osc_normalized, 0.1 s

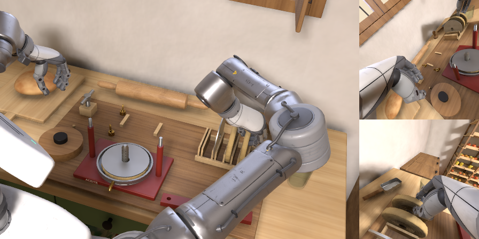R 728 -315 135, 38 1 -93, 3 -100 1, 10, tips 16 36 134, 24 62 136, 6 63 135, -11 62 132. L 589 235 223, 0 0 -100, -90 43 0, 30, tips 15 -28 134, 25 -74 135, 6 -74 135, -11 -74 131. Base. Camera -257 -379 929, 75 21 -62, 33 -94 7

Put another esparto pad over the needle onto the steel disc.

[-0.001, -0.002, 0.073, 0.000, 0.000, 0.000, 1.00, 0.000, 0.000, 0.000, 0.000, 0.000, 0.000, 0.000, 0.000, 0.000, 0.000, 0.000, 0.000, 0.000, 0.000, 0.000, 0.000, 0.000, 0.000, 0.43, 0.000, 0.000, 0.000, 0.000, 0.000, 0.000, 0.000, 0.000, 0.000, 0.000, 0.000, 0.000, 0.000, 0.000, 0.000]
